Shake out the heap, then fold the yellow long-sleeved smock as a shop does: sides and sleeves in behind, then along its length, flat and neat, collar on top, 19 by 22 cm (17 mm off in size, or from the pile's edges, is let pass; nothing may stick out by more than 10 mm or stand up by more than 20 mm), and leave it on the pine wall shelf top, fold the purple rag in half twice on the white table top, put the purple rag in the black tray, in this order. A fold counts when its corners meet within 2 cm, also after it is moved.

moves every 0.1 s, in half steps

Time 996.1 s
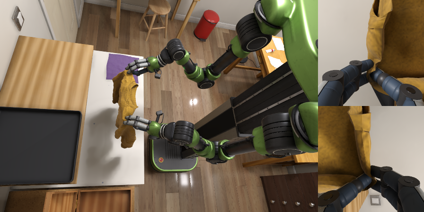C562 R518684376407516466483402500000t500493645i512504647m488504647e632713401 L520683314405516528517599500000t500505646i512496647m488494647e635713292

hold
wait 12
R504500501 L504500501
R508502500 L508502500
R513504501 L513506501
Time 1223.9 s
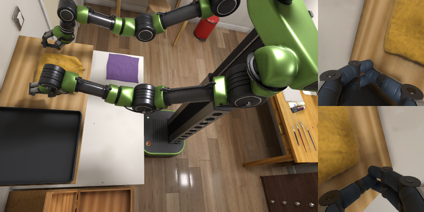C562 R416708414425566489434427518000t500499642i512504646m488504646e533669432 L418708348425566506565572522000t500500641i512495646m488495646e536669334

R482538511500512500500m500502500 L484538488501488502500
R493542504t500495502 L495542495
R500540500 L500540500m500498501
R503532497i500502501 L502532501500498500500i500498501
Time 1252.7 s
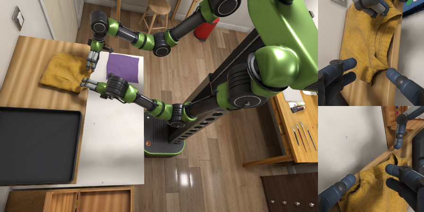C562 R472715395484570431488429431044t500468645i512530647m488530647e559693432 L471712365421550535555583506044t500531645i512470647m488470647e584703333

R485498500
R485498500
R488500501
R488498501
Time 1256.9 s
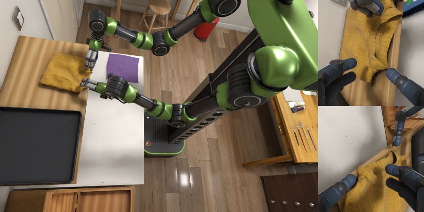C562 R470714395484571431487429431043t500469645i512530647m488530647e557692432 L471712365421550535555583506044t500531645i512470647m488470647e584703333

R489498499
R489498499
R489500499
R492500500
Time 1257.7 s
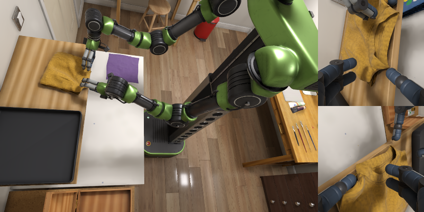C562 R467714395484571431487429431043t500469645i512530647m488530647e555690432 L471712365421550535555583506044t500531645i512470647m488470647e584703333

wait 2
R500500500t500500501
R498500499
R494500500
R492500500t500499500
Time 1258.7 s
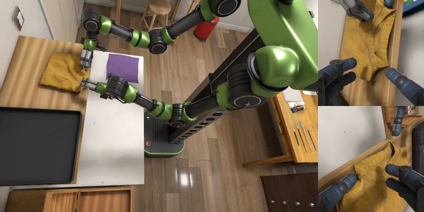C562 R464715395484571431487429431042t500470645i512530647m488530647e552689432 L471712365421550535555583506044t500531645i512470647m488470647e584703333

R496498501
hold
Rt500497500
R502500499
hold
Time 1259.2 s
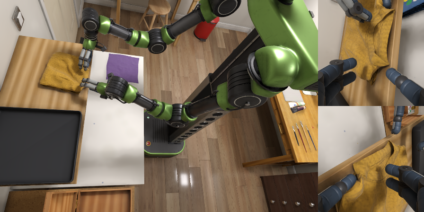C562 R463715395484571431487429431043t500469645i512530647m488530647e552688432 L471712365421550535555583506044t500531645i512470647m488470647e584703333

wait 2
R500500500t500498501
R498500501500498500500
R494500500500496500500
R492500500500494500500
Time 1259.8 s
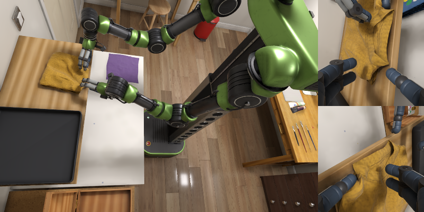C562 R462715395485571431488429430043t500469646i512530647m488530647e551688432 L471712365421550535555583506044t500531645i512470647m488470647e584703333

R490500501500492500500
R488500501500492500500t500497501
R488498501501492502500
R488500501501492502500
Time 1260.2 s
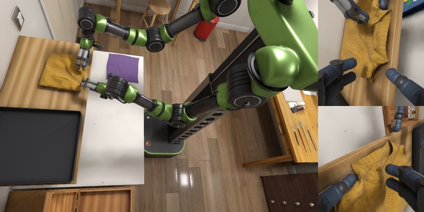C562 R460714395488571430491429430043t500469646i512530647m488530647e548686432 L471712365421550535555583506044t500531645i512470647m488470647e584703333

R492500500
R494500500500496500500t500496500
hold
hold
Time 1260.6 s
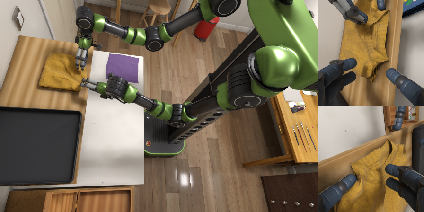C562 R459714395490571430493430429043t500469646i512530647m488530647e547684432 L471712365421550535555583506044t500531645i512470647m488470647e584703333

R500500500
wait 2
R500500500498498501500
R498500501
R494500500500496500500
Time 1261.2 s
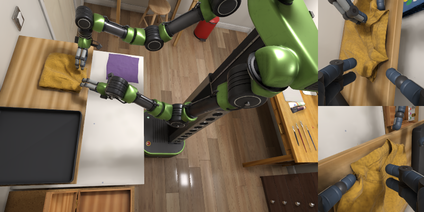C562 R459714395490571430493429430044t500469645i512530647m488530647e546684432 L471712365421550535555583506044t500531645i512470647m488470647e584703333

R490500501501494502500
R490500501
R492500500500496500500
R496500499
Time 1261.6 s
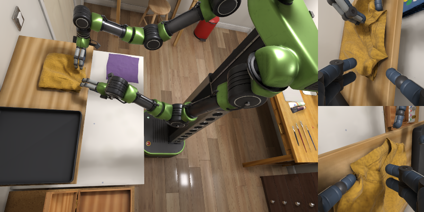C562 R457714396492571430495429429043t500469645i512530647m488530647e544682432 L471712365421550535555583506044t500531645i512470647m488470647e584703333

R499500498500498500500
hold
hold
R506500498
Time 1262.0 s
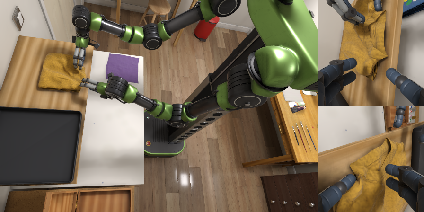C562 R456714396492571430496430429044t500468645i512530647m488530647e544682432 L471712365421550535555583506044t500531645i512470647m488470647e584703333

R508500500t500498500
R512502499
R518500499
R520500499
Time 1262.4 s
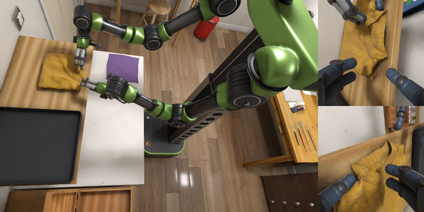C562 R458715396492571430496430429043t500469645i512530647m488530647e545683432 L470712365421550535555583506044t500531645i512470647m488470647e584703333

R521500500
R521500500
R521500500t500498501
R518498499
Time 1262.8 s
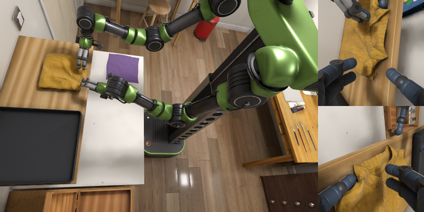C562 R461714396492571430496430429043t500469645i512530647m488530647e547685432 L471712365421550535555583506044t500531645i512470647m488470647e584703333

R518496499
R519492501
R519490501
R517488502498504501500
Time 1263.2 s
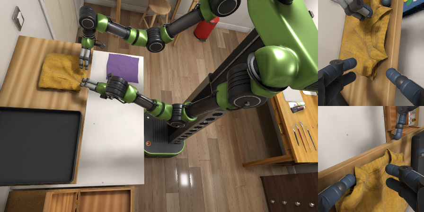C562 R463714396492571430496430429045t500467646i512530647m488530647e549686432 L470712365421550535555583506044t500531645i512470647m488470647e584703333

R517488502496506501500t500501500
R516488504494510502500
R516488504492512502500
R516488504492514502500
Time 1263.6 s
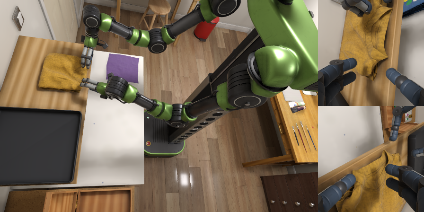C562 R466712396488569428492427432044t500468646i512530647m488530647e552689433 L471712365421550535555583506044t500531645i512470647m488470647e584703333

R516488504492514502500
R516486504494514500500
R516486504494514500500
R514488505494512502500
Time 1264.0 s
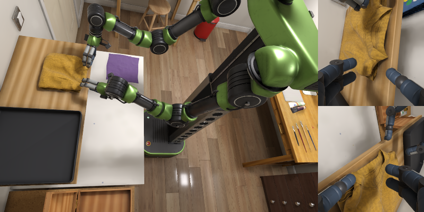C562 R468710397481566427487425435044t500468646i512530647m488530647e556691434 L471712365421550535555583506044t500531645i512470647m488470647e584703333

R509492504494510502500
R507494502
hold
hold
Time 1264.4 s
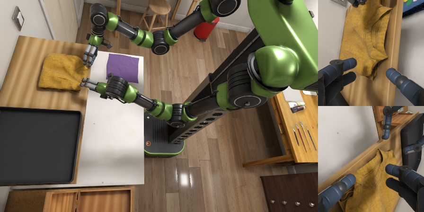C562 R468709397479564426485423438044t500468646i512530647m488530647e558692435 L471712365421550535555583506044t500531645i512470647m488470647e584703333

R502498499
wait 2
R498496501498504501500t500506500i500495500m500495500 L501496496
R492494502496510499500 L499490488501496502500
R483488507494518500500t500506500i500495500m500495500 L493482475501492502500
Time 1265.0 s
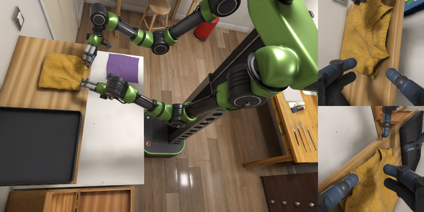C562 R467709398476563426483423439035t500473646i512526647m488526647e557692435 L470711364420550534555583506044t500531645i512470647m488470647e584703333

R475484509489526499500t500506500i500495500m500495500 L488476466501486502500
R469482509487534499500t500506500i500495500m500495500 L485476461501484502500
R465484510485536498500t500506500i500495500m500495500 L484478463501482502500
R465490508487538497500t500506500i500495500m500495500 L481484470501484502500
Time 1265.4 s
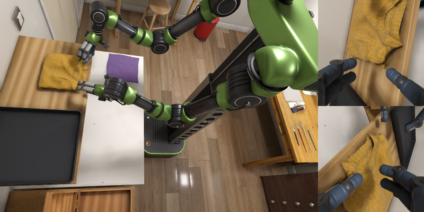C562 R461706399464558427472419449023t500480646i512520647m488520647e557692436 L467708358417549527553584511044t500531645i512470647m488470647e582703332

R467494507488538495500t500506500i500495500m500495500 L479490477501486502500
R468496505492538492500t500506500i500495500m500495500 L477496484500490500500
R468498505493538490500t500506500i500495500m500495500 L473498487498492501500
R468498503494538487500t500506500i500495500m500495500 L472498489498492501500
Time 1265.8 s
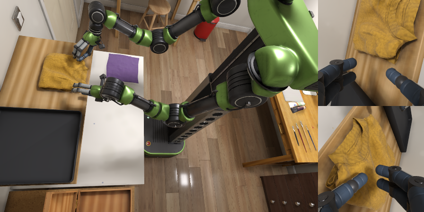C562 R455706400451557434458418461010t500487646i512515647m488515647e556691436 L463707355416549522552584514044t500531645i512470647m488470647e579702332

R468498503494536487500t500506500i500495500m500495500 L470500490498492501500
R469498502494536487500t500506500i500495500m500495500 L469500492
R469498502494538487500t500505500i500495500m500494500 L469500492500494500500
R469496502496538487500i500495500m500494500 L467502493500494500500
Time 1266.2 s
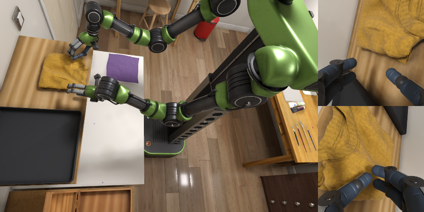C562 R449706401442559443445421474000t500494646i512509647m488509647e553689435 L457707353415549519552584516044t500531645i512470647m488470647e575700333

R471498500496538487500i500495500m500494500 L467502493500492500500
R471496500496538487500t500504498i500497499m500497499 L465502495499492502500
R473498501494538487500t500509495i500493497m500493497 L466504497
R474498503494538487500t500513493i500491495m500491495 L466504497498494501500
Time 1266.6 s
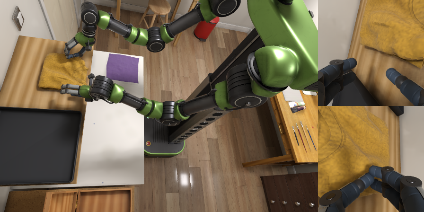C562 R444706401436563455435425489000t500497645i512505646m488505646e550687433 L451708352414548515551585517044t500531645i512470647m488470647e571698333

R476500503494536487500t500521487i500484491m500484491 L466504499500494500500
R476510503495528489500t500517490i500487493m500486493 L467512501500494500500
R478522502498520492500t500509495i500492497m500492496 L468522503
R482528503t500502499i500498500m500497499 L474526503
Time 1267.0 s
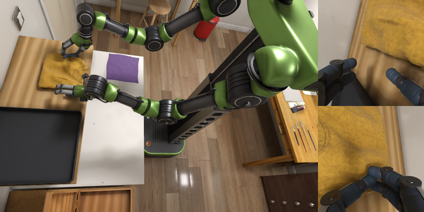C562 R439708402434566464429429501000t500499643i512504645m488504645e547684432 L445711352414549513550584519044t500531645i512470647m488470647e567696334

R488526503t500498501i500501501m500501501 L482522503
R497520503500502500500m500501500 L492514502
R501514502
R504514501t500503500 L502502501
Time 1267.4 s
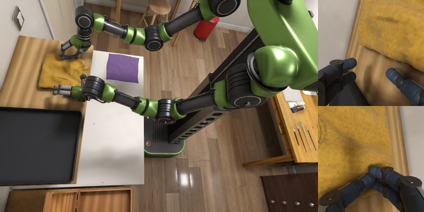C562 R438712402433566465429429502000t500497644i512505646m488505646e546684432 L443713353413548513550584519044t500531645i512470647m488470647e566696334

R504518499t500512494i500492496m500491496 L503500503
R504520499t500522486i500484491m500483491 L504500505
R502518499t500526482i500479488m500478488 L502498506
R502516499 L502498508
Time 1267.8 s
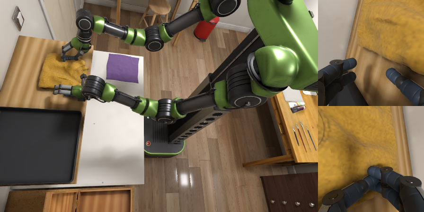C562 R438715402433566465429429502000t500503642i512503645m488503645e547684432 L443714354413549513550584519044t500531645i512470647m488470647e566696334

R502512499t500522485 L502498508
R502510499 L503498510
L503498510
R504504501 L503498512
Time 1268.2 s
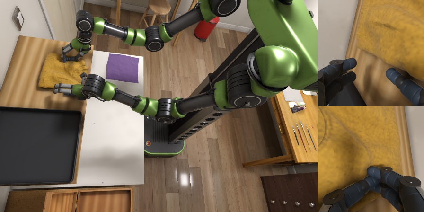C562 R438717402433566465429429502000t500504641i512503645m488502645e547685432 L443714355413549513550584519044t500531645i512470647m488470647e566695335

L503498512
Rt500520486 L502498516
R502500499 L502498516
L502498514
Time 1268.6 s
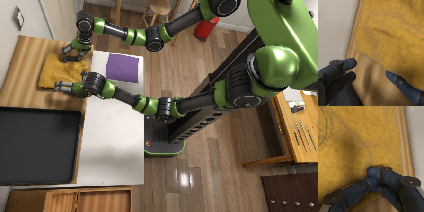C562 R438717402433566465429429502000t500504641i512503644m488502645e548685432 L443714358413549512550584519044t500531645i512470647m488470647e565695335

L501498510
hold
L503498503
hold
hold
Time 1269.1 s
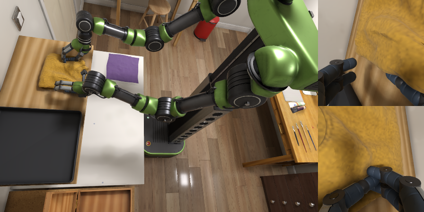C562 R438717402433566465429429502000t500504641i512503644m488502645e548685432 L443714359413549513550584519044t500531645i512470647m488470647e565695336

hold
L502498499
L503498495
L503498489
L503496481
L504496476
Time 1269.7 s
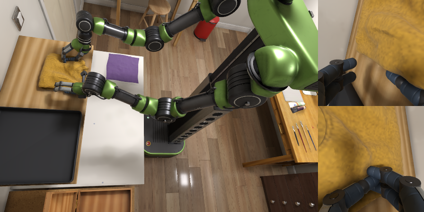C562 R438717402433566465429429502000t500504641i512503644m488502645e548685432 L443713357413548513550584519044t500531645i512470647m488470647e565695335

R502498499 L502494477
R502494499 L502492483
R502488501 L501486487
R502480501 L500480492
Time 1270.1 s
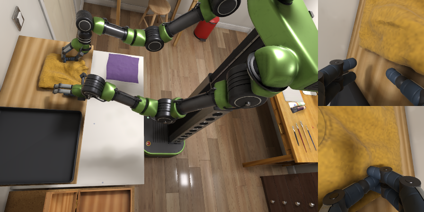C562 R438716402433566465429429502000t500504641i512503644m488502645e547685432 L443712354413549513550584519044t500531645i512470647m488470647e565695334

R502470501 L500474492
R502464499 L498472494
R502464499 L499472496
R504470499 L498476499t500496500i500505500m500504500
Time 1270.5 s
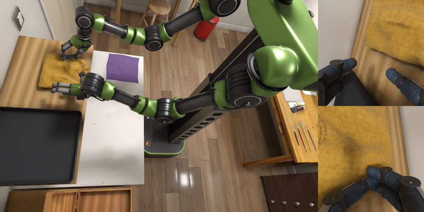C562 R438711402433566465429429502000t500504641i512503644m488502645e546684432 L442708353413549513550584519044t500531645i512470647m488470647e564694334

R502478499 L497482503499502498500t500495500m500505500
R500484500 L493486506501504496500t500495500i500506500m500505500
R496484499t500514490i500485492m500485492 L485488514500510494500t500495500i500506500m500505500
R489482499 L477486521501516489500t500495500i500506500m500505500
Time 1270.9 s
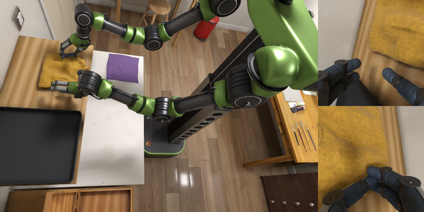C562 R437708402433566465429429502000t500503642i512503645m488502645e545683432 L440706354415551515553583517031t500525645i512477647m488476647e561693334

R485480498t500515489 L472486526501520487500t500495500i500506500m500505500
R482480497t500514491i500486493m500486493 L470484527502520485500t500495500i500506500m500505500
R482484497t500509494i500491495m500491495 L470486527502520485500t500495500i500506500m500505500
R481486497t500503498i500496498m500496498 L468488527502520485500t500495500i500506500m500505500
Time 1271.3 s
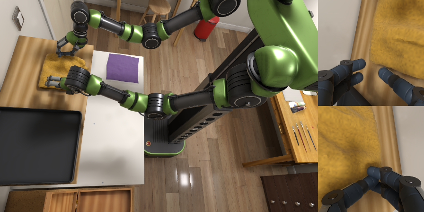C562 R435706402433566465429429502000t500502642i512503645m488502645e543680431 L436704358421556524560579512020t500520645i512484647m488481647e552686335

R478490496t500497501i500501501m500501501 L469492529500518485500t500495500i500506500m500505500
R476494496t500494501i500503501m500503501 L467494530501516487500t500495500i500506500m500505500
R470494496t500495501 L467496532t500495500i500506500m500505500
R465498495i500502501 L465500532500504492500t500495500i500506500m500505500
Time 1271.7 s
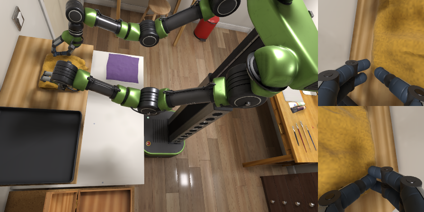C562 R429705401433566465429429502000t500499642i512504645m488504645e539676431 L429704364428562532567574507006t500513645i512491647m488488647e543677336

R459498495 L463502533t500495500i500506500m500505500
R461500494t500496501i500503501m500503501 L465502530500498494500t500495500m500505500
R465500495 L470504527t500495500m500505500
R474502495 L477506521499498496500t500497499i500503499m500503499
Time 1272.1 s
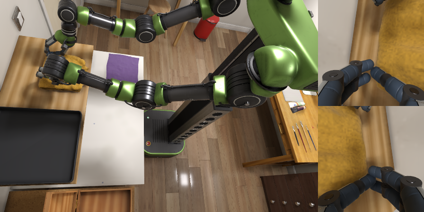C562 R422705400433566465429429502000t500498642i512505646m488504645e533669430 L423705369430565531570572507000t500507645i512496647m488493647e536669339

R482514495 L485518513t500489494i500509495m500510496
R491526496m500503501 L491528507499500498500t500479488i500517491m500517492
R497528497 L497530503t500478486i500518489m500518490
R499524498t500504499i500496499m500497499 L501524502t500486492i500513493m500511494
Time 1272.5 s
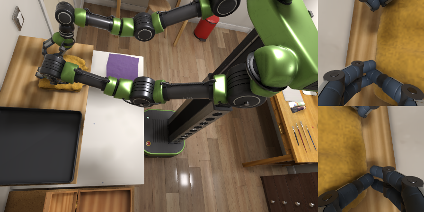C562 R420709399433566465429429502000t500495643i512507646m488507646e531666430 L421709371431566531570571507000t500502642i512499645m488498645e533665340

R502518499t500515492i500487494m500488494 L502516499t500493497i500507497m500506498
R504514499t500523485i500480489m500480489 L504512499t500500501i500502499m500499500
R504514501t500517489i500485492m500485492 L504512499t500503501i500499500m500497501
R504516501t500508495i500491496m500491496 L504516499i500499500
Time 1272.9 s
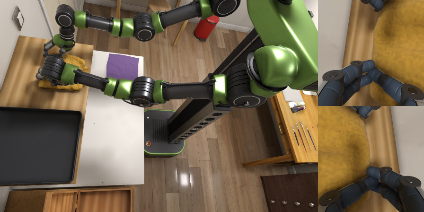C562 R420712399433566465429429502000t500502640i512502644m488503644e531666430 L421712371431565531570571507000t500504644i512497646m488496646e533665340

R504518501t500501500i500497499m500497499 L504518499t500497498i500506498m500503499
R504518501t500505499i500496499m500496499 L504518499t500486492i500515493m500512494
R504518499t500516492i500487493m500487493 L504518499t500477485i500522488m500519489
R504518499t500522486i500482489m500481489 L504518499t500477485i500522487m500519489
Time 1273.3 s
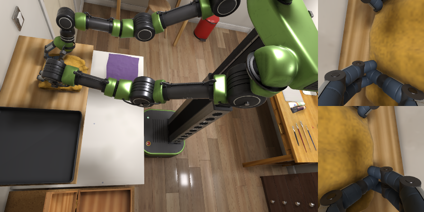C562 R420715399433566465429429502000t500503640i512503645m488503645e531666430 L421715371431565531570571507000t500501641i512501645m488499644e533665340

R504516499 L506516500i500521488
R504512499i500482490 L504512501t500480487
Rt500519488
L504504499
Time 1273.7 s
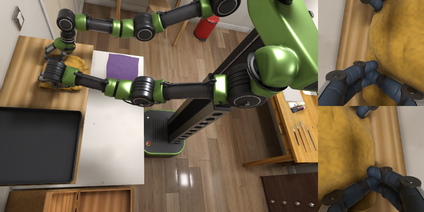C562 R420717399433566465429429502000t500504640i512503644m488503645e531666430 L421717371431565531570571507000t500500641i512502645m488499644e533664340

Rt500519488i500482490m500481490
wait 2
R504496501t500519487 L504496499
R504490501 L504488499
R504480501 L504478499
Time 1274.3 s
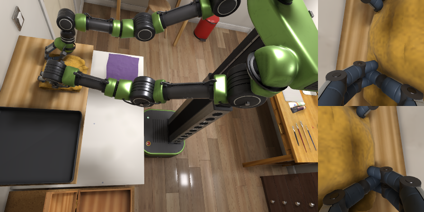C562 R420716399433566465429429502000t500505641i512503645m488503645e531666430 L421716371431566531570571507000t500500641i512502645m488499644e533664340

R502470499 L504470499
R504464499 L504464501
R504462499 L506462500
R506466498 L504466501
